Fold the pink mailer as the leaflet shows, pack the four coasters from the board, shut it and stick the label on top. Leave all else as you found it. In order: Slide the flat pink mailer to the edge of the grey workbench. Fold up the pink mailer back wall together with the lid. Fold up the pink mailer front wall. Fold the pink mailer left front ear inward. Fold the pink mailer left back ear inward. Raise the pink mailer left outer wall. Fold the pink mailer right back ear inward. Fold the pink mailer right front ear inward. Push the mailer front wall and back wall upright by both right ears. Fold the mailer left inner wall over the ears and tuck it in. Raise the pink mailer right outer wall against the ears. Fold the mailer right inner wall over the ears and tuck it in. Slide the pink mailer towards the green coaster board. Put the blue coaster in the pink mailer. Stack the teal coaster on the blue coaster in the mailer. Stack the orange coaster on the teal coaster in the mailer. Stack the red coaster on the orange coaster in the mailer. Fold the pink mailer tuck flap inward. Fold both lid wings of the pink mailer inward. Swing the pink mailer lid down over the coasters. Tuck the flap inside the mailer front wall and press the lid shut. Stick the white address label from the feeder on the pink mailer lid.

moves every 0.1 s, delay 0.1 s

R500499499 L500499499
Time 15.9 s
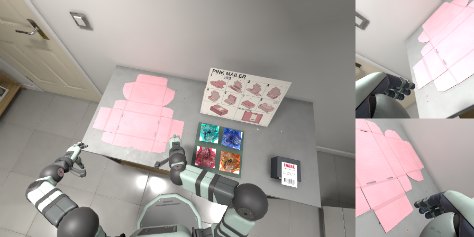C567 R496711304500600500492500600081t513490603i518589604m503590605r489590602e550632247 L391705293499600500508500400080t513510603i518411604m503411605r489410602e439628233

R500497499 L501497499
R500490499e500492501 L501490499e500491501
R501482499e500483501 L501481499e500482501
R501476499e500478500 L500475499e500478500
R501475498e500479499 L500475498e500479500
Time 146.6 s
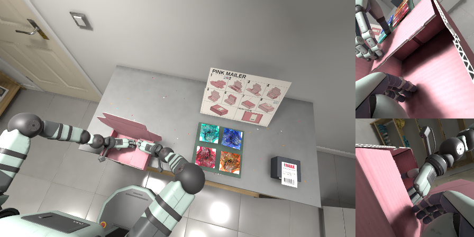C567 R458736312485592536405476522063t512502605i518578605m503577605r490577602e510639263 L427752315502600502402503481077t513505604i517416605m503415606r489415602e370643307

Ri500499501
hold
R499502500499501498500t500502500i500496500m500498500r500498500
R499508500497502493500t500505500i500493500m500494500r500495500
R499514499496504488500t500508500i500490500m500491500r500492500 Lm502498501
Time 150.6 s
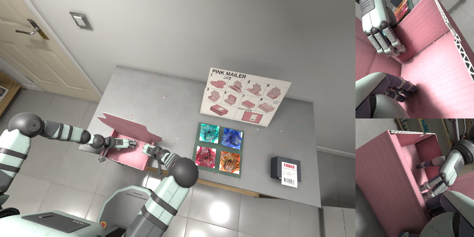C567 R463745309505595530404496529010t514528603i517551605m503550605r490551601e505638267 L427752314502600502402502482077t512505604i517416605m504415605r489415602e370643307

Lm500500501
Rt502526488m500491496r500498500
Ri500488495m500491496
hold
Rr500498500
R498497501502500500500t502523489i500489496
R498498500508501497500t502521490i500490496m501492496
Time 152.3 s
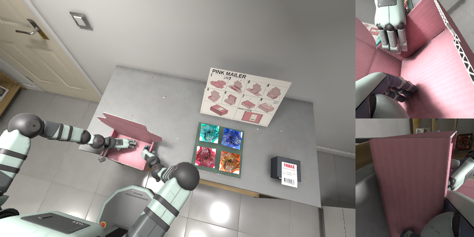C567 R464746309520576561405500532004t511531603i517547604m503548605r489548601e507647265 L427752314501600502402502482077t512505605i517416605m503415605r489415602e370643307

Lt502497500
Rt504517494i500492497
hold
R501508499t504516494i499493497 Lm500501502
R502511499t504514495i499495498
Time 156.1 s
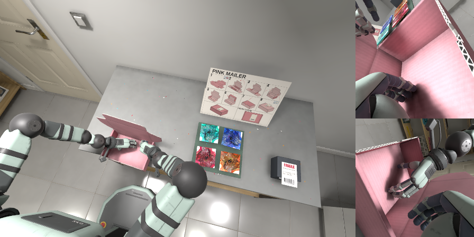C567 R465723308510592539407495536041t513513604i518566605m503566605r490567602e511619258 L431752315502600502402503480076t513508604i517416605m503423604r489415602e373644306

R512476498495511515500t500489500i500510500m500511500r500511500 L534510498498498502500m501491502
R511476498495511515500t500489500i500511500m500511500r500511500 L535510497498498502500m501488502
R510475498495511515500t500489500i500511500m500511500r500511500 L534510497499498502500m501485502
R509475498494512515500t500489499i500510499m500511500r500510500 L533510497499498502500t501494501m500483502
R509476498494511515500t500489497i500509497m500511498r500510498 L533510498499498502500m500482501
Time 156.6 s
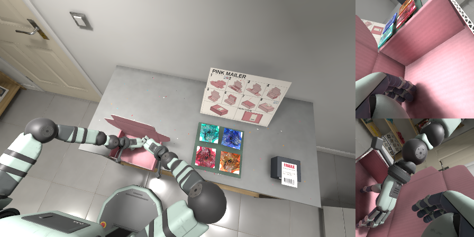C567 R470711306493595531419476554072t512497604i518583606m503582605r489582602e519616247 L448752315502600502403503476075t513508604i517416605m504426604r489415602e383647304

R510476498495511515500t500489495i500509495m500511496r500511496 L533510498498497502500t500494501m500480500
R511476498495511515500t498489495i500511494m500511495r500511494 L534511497498497503500m500482500
R510476498495511515500t499489494i500513493m500511494r500510494 L534510497499498503500m500485500
R510476498495511514500t500489493i500513491m500510493r500510493 L530508497499498502500
R510476498495511514500t500489491i500513490m500511491r500510493 L518497497m501494500
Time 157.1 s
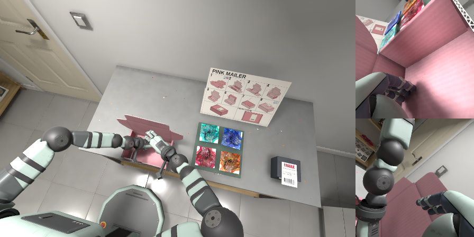C567 R474697305472592525442462572081t511480599i518595601m503599600r489599597e526614233 L466752315502600502404502471080t512508603i517416605m503409605r489415602e395652297

R510476497495511515500t501492492i500510491m500508493r500508494 L505483497
R508475496495511515500t501496495r500506495 L500464499t502497501m500506501
R506474495495511514500i500503497 L496453499t500502501m500509501e490461509
R505473495495511514500r500501499 L489450499t499503500m500510500
R505477495495510513500e506507476 L481455500499500499500
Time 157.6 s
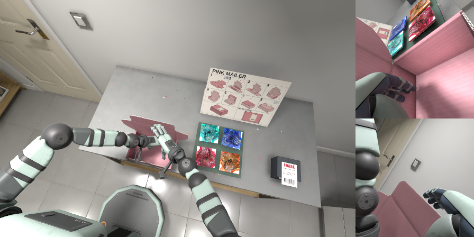C567 R480682303450583525473457586081t513469589i518610590m503610591r489611588e531613215 L471737314500600501405501470078t513504605i517416605m504410606r489415602e395637299

R503488498497506508500e504507486 L467469501498501498500m500503500
R501497500e501502498 L454483502497501497500
L447491503497500497500
L446494502497500496500
R498499498 L446494500497501496500
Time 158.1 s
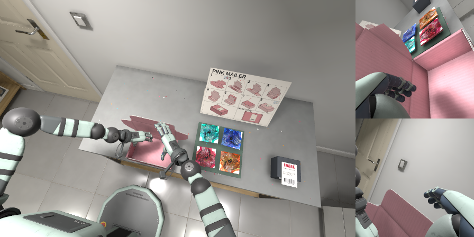C567 R481677303444579526483458589081t513469589i518610590m503611591r489611588e531615212 L449724316505600497405504470078t512506605i517416605m504415606r489415602e372625305

L447493500497501497500
L447493501497501497500
L447494502497500496500e448496496
L447494502497500496500e448499493
L446494502497501497500
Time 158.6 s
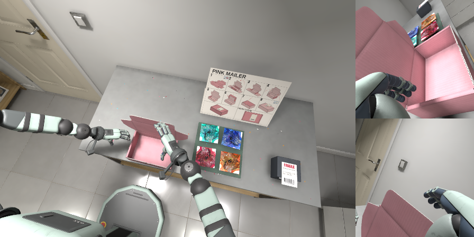C567 R481677303444579526483458589081t513469589i518610590m503611591r489611588e532615211 L421721317512599492405509470078t512506605i517416605m504415606r489415602e344621304

L446493502497501497500
L447494501497500497500
L448494501497500497500
L448494501497501497500
L447494502497501497500
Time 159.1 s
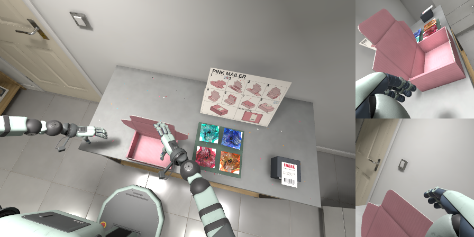C567 R480677303444579526483458589081t513469589i518610590m503611591r489611588e532615211 L395718318517598487405513471078t512506605i517416605m504415606r489415602e325619297

L447494502497500497500
L447493501497500496500e469504475
L452494501497501497500
L472497500
L492499500500500500500
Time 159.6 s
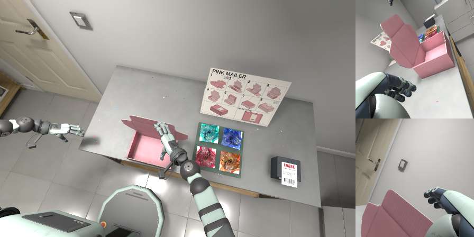C567 R480677303444579526483458589081t513469589i518610590m503611591r489611588e532615211 L365714319524595481406518471078t512506605i517416605m504415606r489415602e307620283

hold
L501499499
hold
hold
hold
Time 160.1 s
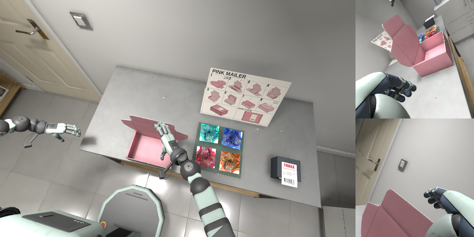C567 R481677303444579526483458589081t513469589i518610590m503611591r489611588e531615211 L365714319524595481406518471078t512506605i517416605m504415606r489415602e307619283

hold
R501499498 L500499499
L499499499
hold
hold
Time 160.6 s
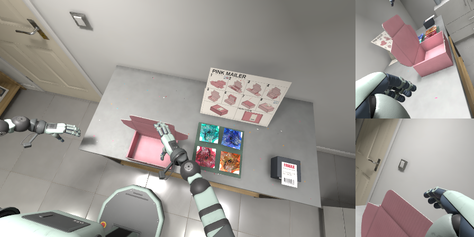C567 R481677303444579526483458589081t513469589i518610590m503611591r489611588e532615211 L364714319524595481406518471078t512506605i517416605m504415606r489415602e307619283

hold
L500499499 B500499500
B502491501
B506477501
R504500498 B509463502
B511453502
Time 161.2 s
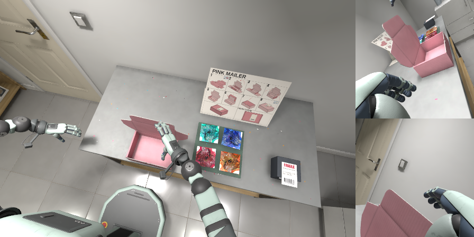C567 R483677303445579526483458589081t513469589i518610590m503611591r489611588e536615211 L367714319525595481406519471078t512506605i517416605m504415606r489415602e311619283

B512447502
B513447502
B512453502
B509464501
B505477501
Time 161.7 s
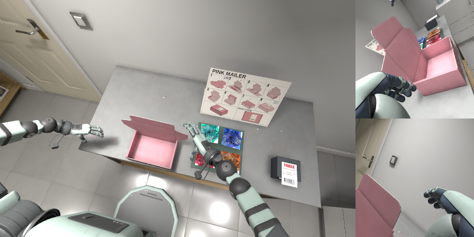C567 R513677302443578526483458589081t513469589i518610590m503611591r489611588e564615212 L397713318523595482406517470078t512506605i517416605m504415606r489415602e338619281

hold
hold
hold
hold
L503499499
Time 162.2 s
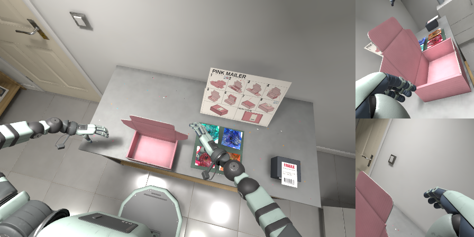C567 R516677302444579526482458589081t513469589i518610590m503611591r489611588e569615212 L400714318524595482406518470078t512506605i517416605m504415606r489415602e344619281

hold
hold
hold
hold
hold
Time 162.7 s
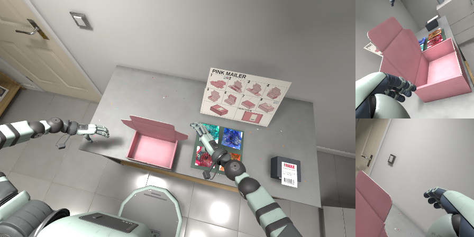C567 R518677303444579526482458589081t513469589i518610590m503611591r489611588e569615212 L401714318524595482406518470078t512506605i517416605m504415606r489415602e344619281

R516515501497504496500
R533530504494508492500
R540535505493510490500
R539535505492511489500
R538534505491512488500
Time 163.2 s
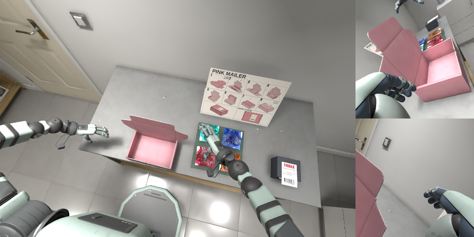C567 R529688304454585525487466593081t513469589i518610590m503611591r489611588e569615214 L401714318524595482406518470078t512506605i517416605m504415606r489415602e344619281

R538532506492512488500
R538531507492512488500
R538531507491512488500
R539532507491511487500
R539532508492511488500
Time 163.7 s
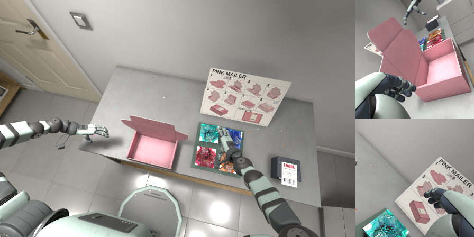C567 R551706308479596517504484599081t513469589i518610590m503611591r489611588e567615226 L401714317524595482406518470078t512506605i517416605m504415606r489415602e344619281

R538533510493510490500
R537534513494508491500
R535536516495507493500
R531533516497505494500
R518520510499503497500
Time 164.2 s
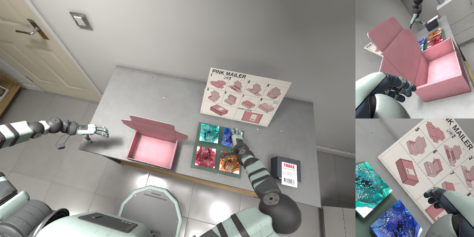C567 R572725314498600505519495598081t513469589i518610590m503611591r489611588e563624243 L401714318524595482406518470078t512506605i517416605m504415606r489415602e344619281

R505506503500501499500
hold
hold
hold
hold
